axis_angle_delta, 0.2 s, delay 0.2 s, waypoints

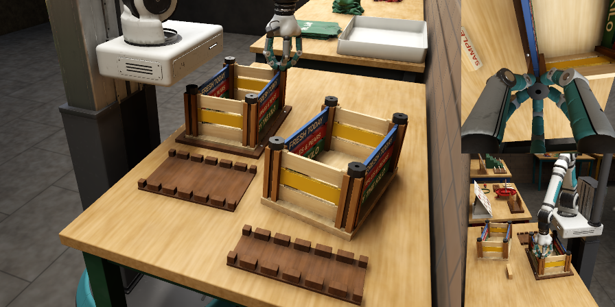R 320 298 163, 0 -1 -100, -47 88 -1, 25, tips 0 -20 146, 19 -7 146, 13 16 146, -13 17 146, -19 -6 145. Base. Camera 630 -880 558, -32 80 -51, 93 38 0

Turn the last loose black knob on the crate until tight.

position: 0.0 0.0 0.1; rotation: 0.00 -0.02 -1.00 26.0; gripper: 1.0; thumb: 0.0 2.3 -1.4; index: -2.9 1.1 -2.0; middle: -1.8 -2.4 -2.0; ring: 1.9 -2.5 -2.0; little: 2.9 0.5 -2.0
base: 0.0 0.0 0.0
